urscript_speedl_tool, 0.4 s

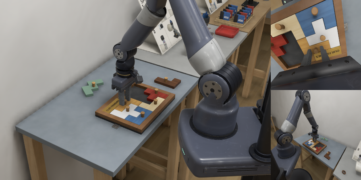R -31 843 1217, 0 100 1, -56 0 -83, 30. Base. Camera 887, 1 55 84, 100 -1 0

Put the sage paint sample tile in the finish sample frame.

speedl(in_tool([-0.068, -0.013, -0.078, 0.00, 0.00, -0.06]), a=5)
rq_move(161)
set_base([0.000, 0.000, 0.000])
